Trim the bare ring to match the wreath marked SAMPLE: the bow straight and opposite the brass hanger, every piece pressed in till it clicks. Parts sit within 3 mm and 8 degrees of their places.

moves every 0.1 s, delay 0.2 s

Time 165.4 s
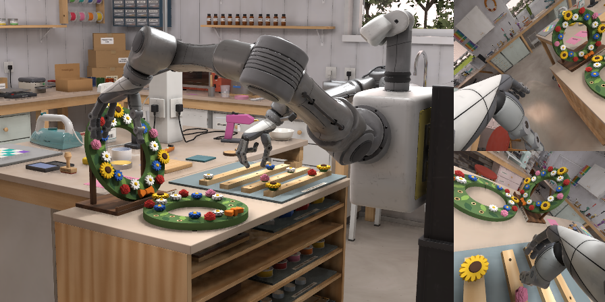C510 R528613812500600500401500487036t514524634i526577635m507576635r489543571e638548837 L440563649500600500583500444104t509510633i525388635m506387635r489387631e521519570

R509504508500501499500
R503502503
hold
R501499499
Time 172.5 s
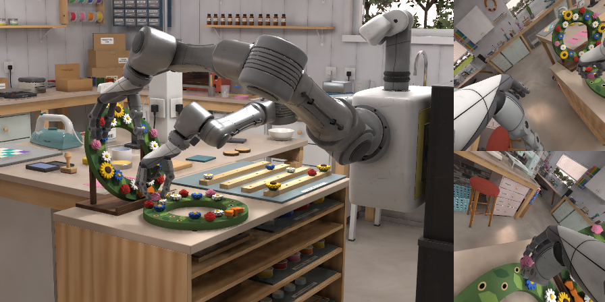C510 R453615717500600500400500491020t516533634i526570635m506569635r489547560e544562782 L440563649500600500583500444104t509510633i525388635m506387635r489387631e521518570

Rt500533486
R501500501t500533486m500484493
R501506501t500533486
R502512501t500533486
R502514501t500533486
R502513501t500533486
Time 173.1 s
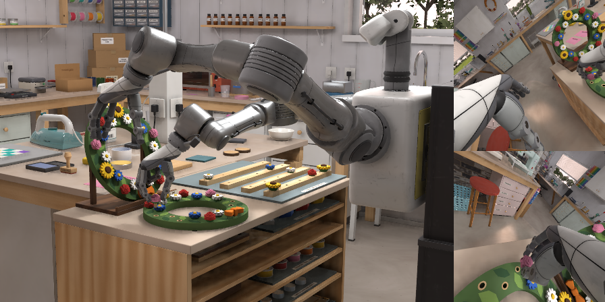C510 R453616717500600500400500491020t516533634i526570635m506569635r489547560e544563782 L440563649500600500583500444104t509510633i525388635m506387635r489387631e521518570

R501511501t500533486
R501510501t500533486
R502510500t500533486
R502512500t500533486
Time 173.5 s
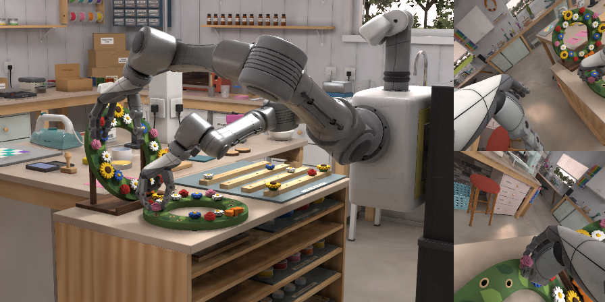C510 R453622718500600500400500491020t516533634i526570635m506569635r489547560e545567781 L440563649500600500583500444104t509510633i525388635m506387635r489387631e521518570

R501511500t499533486e499504497
R501512500t500533486e499504497
R501513501t499533486e500509497
Rt504534486m499484493e500509497
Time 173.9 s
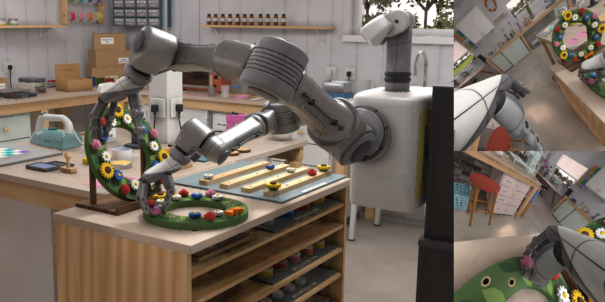C510 R454626718499600500400499491020t516533634i526570635m506568635r489547560e545569781 L441563649500600500583500444104t509510633i525388635m506387635r489387631e521519570

Rt504534486
Rt504534486
R501511500t503528490i498486496m500487495
R501506500t501511497i499495498m500495498
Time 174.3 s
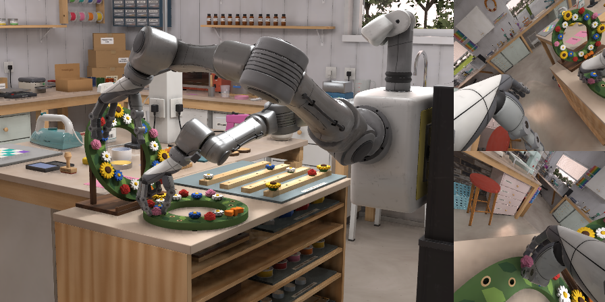C510 R454626718499600500400499491020t516532634i526569635m506568634r489547560e545570781 L441563649500600500583500444104t509510633i525388635m506387635r489387631e521519570

R501501500t500499500i500501500m501500500
R501500500m500501500
R502498501i500501500
R503494501t500501500i500501500m500501500
R502490500t500499500i500503500m500503500
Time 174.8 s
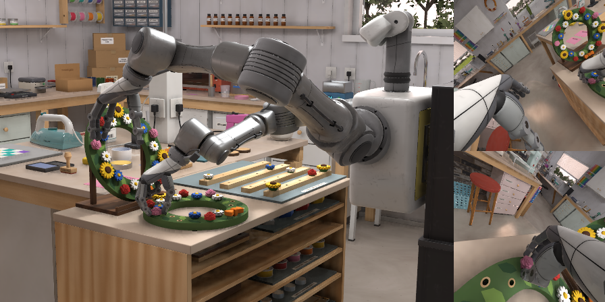C510 R453626718500600500400500491024t515529634i526570635m506569634r489547560e545569781 L440563649500600500583500444104t509510633i525388635m506387635r489387631e521520570

R502484500t500497499i500504500m500504500
R502479501t500499499i500502500m500502500
R503478507500499500500t499496500i500504500m500504500r500498504e502484506
R506480515500496500500t499496500m501505500r500499505
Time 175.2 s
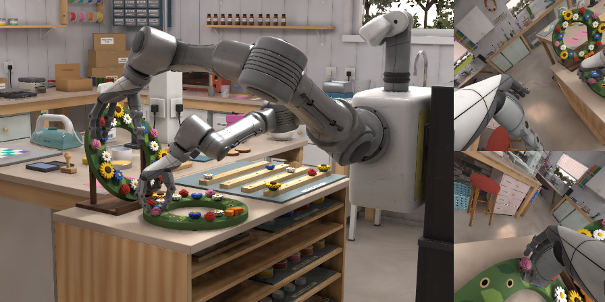C510 R453624718500600500400500491027t515529634i526573635m506571634r489547560e545567782 L440563649500600500583500444104t509510633i525388635m506387635r489387631e521519569

R510484527500494500500t499496501m501504501r500499506
R513488539500493500500m501502501r500499506
R515493547500492500500i500501500
R516496549500491499500r500499503
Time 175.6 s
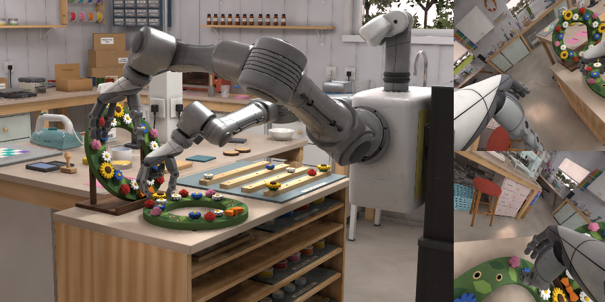C510 R456614724500600500401500486037t514524634i526577635m506577635r489545565e548561788 L440563649500600500583500444104t509510633i525388635m506387635r489387631e521519570

R516498550500491499500r500499502e525494533
R516499550499491499500e526493531
R516499550499491500500
R516499550500492500500
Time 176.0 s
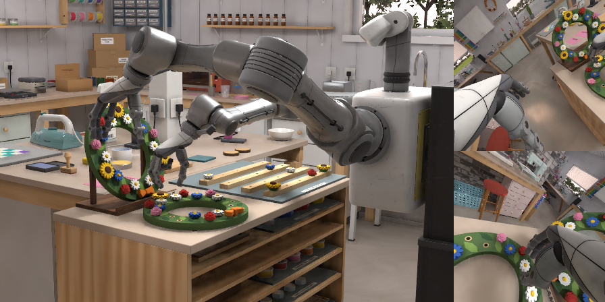C510 R462612745500600501404500473039t514523634i526578635m507578635r489544571e559560804 L440563649500600500583500444104t509510633i525388635m506387635r489387631e521519570

R516500551500492499500
R516499550500491499500
R516499549500491500500
R516500549500492500500
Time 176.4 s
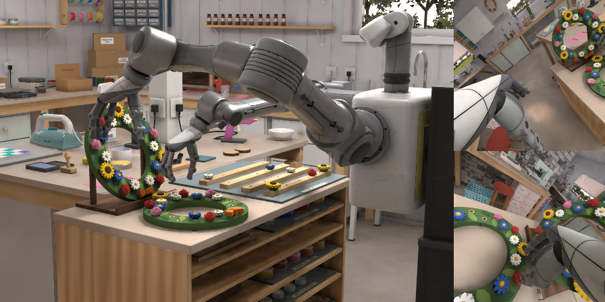C510 R469613767500600500408500461039t514523634i526578635m507578635r489543571e572558816 L440563649500600500583500444104t509510633i525388635m506387635r489387631e521520570

R516499550500492499500e517499512
R516499550500491499500e515499510
R516499550500491500500e513502508
R516499549500492500500
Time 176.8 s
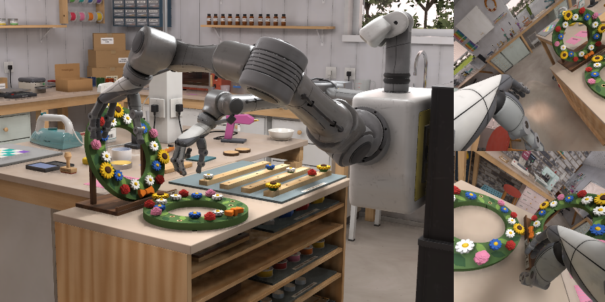C510 R475613788500600500414500449039t514523634i526578635m507578635r489543571e582558824 L440563649500600500583500444104t509510633i525388635m506387635r489387631e522519569

R516500550501492499500
R516501549501491499500
R515503545500492500500
R514505540500493500500
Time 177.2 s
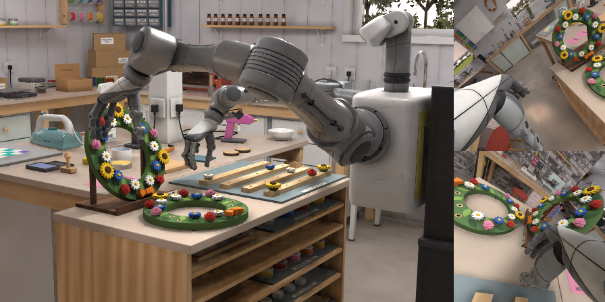C510 R482613810500600500421500438039t514523634i526578635m507578635r489543571e588560827 L440563649500600500583500444104t509510633i525388635m506387635r489387631e522519570

R510505529501495499500
R506505516501497499500e492501496
R503503506e494499497
R502500502
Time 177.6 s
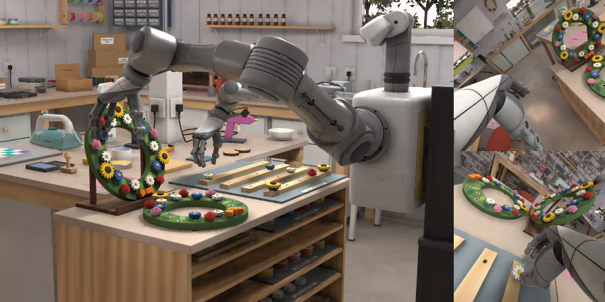C510 R487614826499600499428499431039t514523634i526578635m507578635r489543571e589562827 L440563649500600500583500444104t509510633i525388635m506387635r489387631e522519569

hold
hold
hold
hold
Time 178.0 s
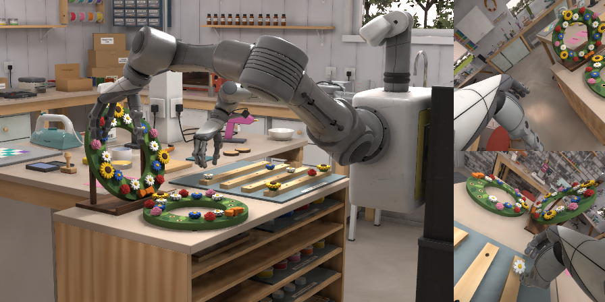C510 R488615829500600500429500429039t514523634i526578635m507578635r489543571e588562827 L440563649500600500583500444104t509510633i525388635m506387635r489387631e522519570

hold
R501509498
R500518498
R501520499
R501516500t500502500i500499500m500498500
R502511499t501506500i500496500m500495500
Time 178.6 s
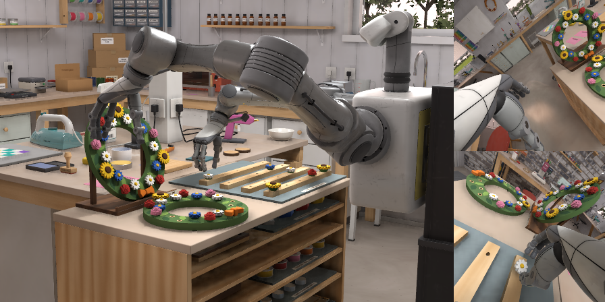C510 R488618828500600500429500429039t514523634i526578635m507578635r489543571e588564827 L440563649500600500583500444104t509510633i525388635m506387635r489387631e522519570

R502506499i500496500m500495500
R502502500t501505500i500496500m500495500
Rt501504500i500496500m500495500
Rt500499500i500496500m500499500
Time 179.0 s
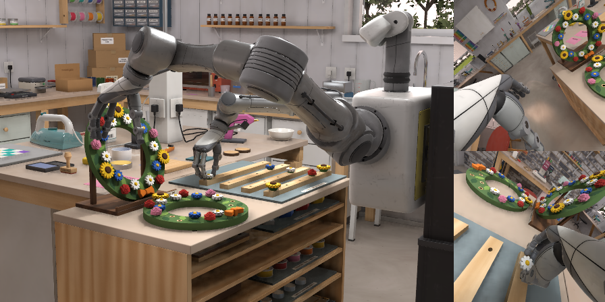C510 R488625828500600500429500430030t515528634i526575635m507573636r489543571e588567826 L440563649500600500583500444104t509510633i525388635m506387635r489387631e522519570

Rt500499500i500495500
Rt501507498i499498499m500496498
R501499500t502521494i498494498m500490496r500500498
R501494500t503528491i498490497m499487495r500500497
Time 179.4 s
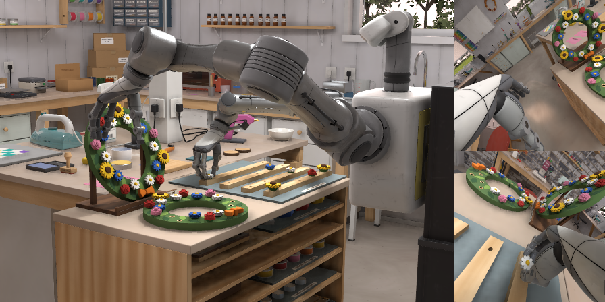C510 R488625828500600500429500430028t515527635i526571635m507572636r489543571e588568826 L440563649500600500583500444104t509510633i525388635m506387635r489387631e522519570

R501488500t502525492i499489497r500500497
R502480500t502524492r500500497
R502475498t502523492m500487495r500500497e497487500
R501477493500499500500t502523492i498488496r500500497e496488499
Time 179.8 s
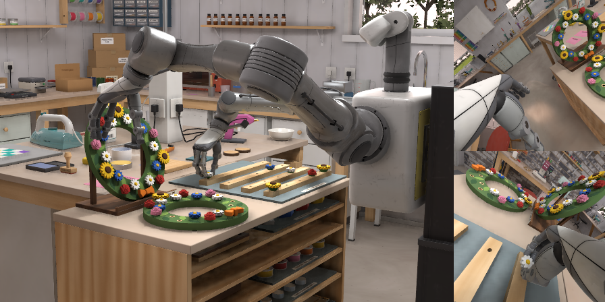C510 R488624828500600500429500430023t515531634i526571635m506571635r489543569e588567826 L440563649500600500583500444104t509510633i525388635m506387635r489387631e522519570

R498481485t502523492r500501497e498489499
R495485471t502523492r500501497 Le495508500
R493488460t502523493i498489497r500501497
R492492453t502525492i498488497
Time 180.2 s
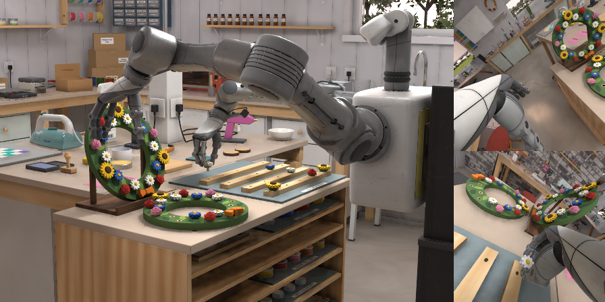C510 R487614825500600500430500429023t515531634i526571635m507570635r489544564e588561827 L440563649500600500583500444104t509510633i525388635m506387635r489387631e522519569

R493498450t502524492i498489497r500501498
R492499450t502527491i498487496m499486495
R492499450t502530489i498485495m499484494r500502499
R492499450t502528490m500485494
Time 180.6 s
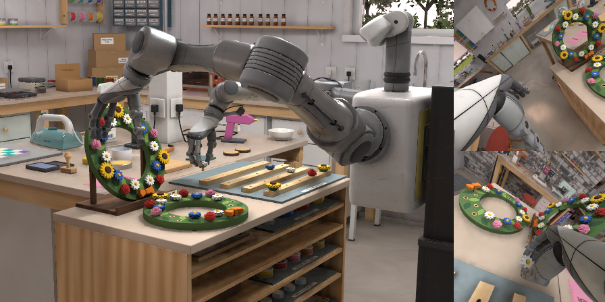C510 R483611805500600501430501429023t515531634i526571635m507570635r489545561e586559826 L440563649500600500583500444104t509510633i525388635m506387635r489387631e522519570

R492500450t501523492i498488496m500488495e482498489
R492499450t501523492e481497487
R492499450t501523492i498489497e478499486
R492499450t501523492e477501484
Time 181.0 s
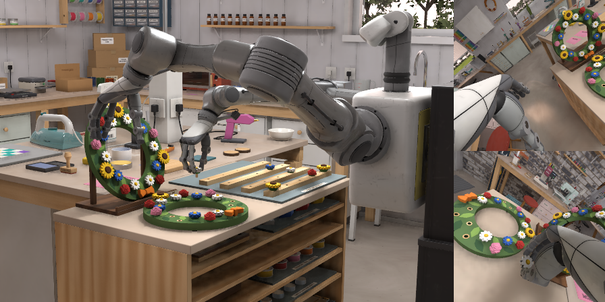C510 R478611783501600501430501429023t515531634i526570635m507570635r489547560e580558822 L440563649500600500583500444104t509510633i525388635m506387635r489387631e521519570

R492499451t501523492e477500482
R492499451t501523492e476500480
R492499450t501523492e476499478
R492499450t501523492e477499477
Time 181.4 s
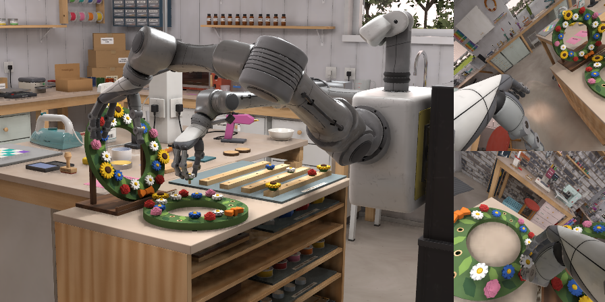C510 R474611761501600501430501429023t515531634i526571635m506570635r489547560e570557816 L440563649500600500583500444104t509510633i525388635m506387635r489387631e521519570

R492499450t501525492i498488496m500487495e477500475
R492500451t501528490i497486496m500485494e477501473
R492502451t501525491i498488496m500487494e477502471
R493504455t501528490i498486496m500485494
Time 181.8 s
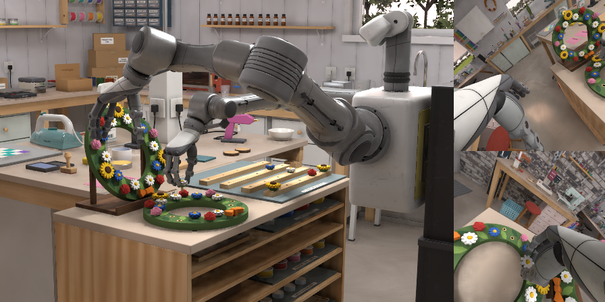C510 R469611739501600501430501429023t515531634i526571635m506570635r489547560e560556805 L440563649500600500583500444104t509510633i525388635m506387635r489387631e521519570

R494507461t502531488i497484495m499484493
R497508474t502533487m499483493
R499506486t502533487
R501502495t501530489i498485495m500485494
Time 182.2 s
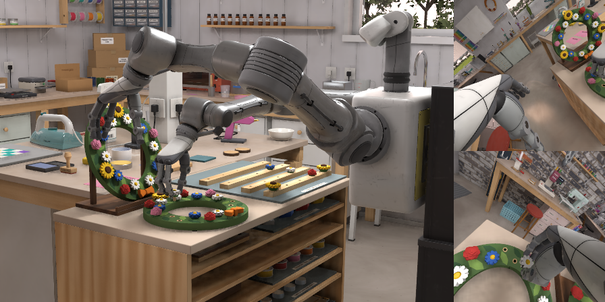C510 R465613719501600501430501429023t515531634i526570635m507570635r489547560e551557793 L440563649500600500583500444104t509510633i525388635m506387635r489387631e521519570

R501500499t500523492i499488496m500488495
R501499500t500523492
Rt500523492
Rt500523492
